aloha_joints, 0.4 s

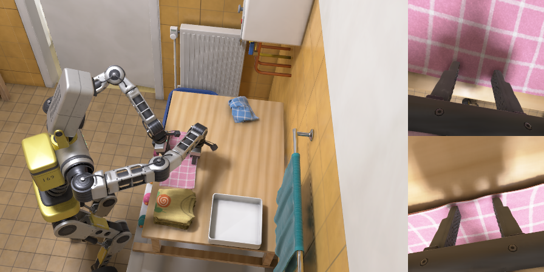R joints 86 8 -96 41 -83 84 65, 581 -96 841, -7 4 -100, -53 -85 0, 48. L joints 110 3 -129 91 -79 44 49, 470 -27 841, 21 -14 -97, -54 -84 0, 48. Torso joints 359. Base. Camera 49 -1145 2484, 30 55 -78, 90 -44 4
[1.921, 0.060, -2.251, 1.581, -1.382, 0.767, 0.850, 0.44, 1.496, 0.144, -1.684, 0.723, -1.450, 1.471, 1.134, 0.44, 0.359, 0.000, 0.000, 0.000]

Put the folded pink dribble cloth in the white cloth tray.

[1.909, 0.055, -2.260, 1.576, -1.393, 0.757, 0.857, 0.44, 1.483, 0.139, -1.687, 0.713, -1.454, 1.460, 1.128, 0.44, 0.359, 0.000, 0.000, -0.001]
